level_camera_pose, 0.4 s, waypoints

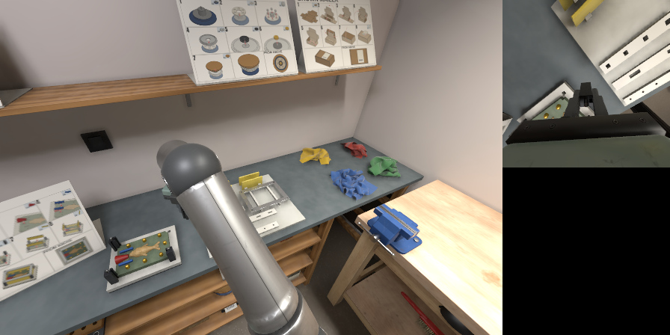R -269 616 537, 0 100 -1, 99 0 -15, 21. Base. Camera 1604, 0 60 80, 100 0 0
R433654384500600499599500485021 B500500500

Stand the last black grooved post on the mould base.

R420655379500600499569499428000
